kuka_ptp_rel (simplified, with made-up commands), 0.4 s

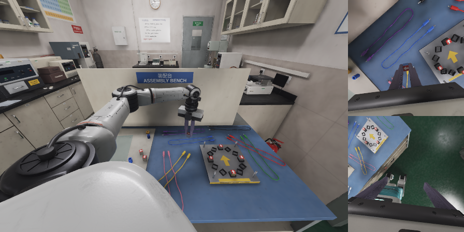R joints 150 31 -101 84 -39 115 -121, 335 -163 525, 0 0 -100, 0 -100 0, 128. L joints 85 61 -88 75 -92 87 41, 510 451 114, 0 0 -100, 46 -89 0, 19. Torso joints 400. Base. Head 54 32. Camera 123 73 571, 50 68 -53, 81 -59 0

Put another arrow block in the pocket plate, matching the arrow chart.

L: PTP_REL {A1 0.36, A2 -17.80, A3 0.56, A4 -14.14, A5 -1.01, A6 0.44, A7 1.87}
L: GRIP(0.0)
